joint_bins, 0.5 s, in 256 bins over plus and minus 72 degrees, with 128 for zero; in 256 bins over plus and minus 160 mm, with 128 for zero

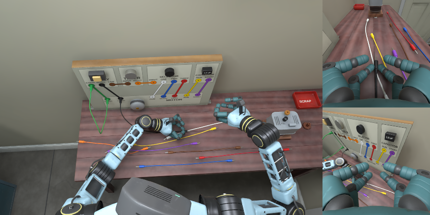R joints -9 58 36 135 83 -64 90, 471 -288 1138, 78 46 -42, 50 -87 0, 25, tips 19 -21 109, 19 21 110, -19 16 131, -19 -17 131. L joints 38 -2 -46 58 86 -57 15, 492 -171 840, -4 -90 -43, -100 5 0, 25, tips 19 20 109, 19 -21 109, -19 -11 132, -19 11 132. Torso joints 688. Base. Camera 27 -30 1996, 46 -3 -89, -6 -100 0

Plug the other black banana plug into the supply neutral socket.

128 128 128 128 128 128 128 57 128 128 128 128 128 128 128 128 128 128 128 128 111 156 134 189 77 144 206 58 128 128 128 128 128 128 128 123 130 128 132 129 128 128 128 128
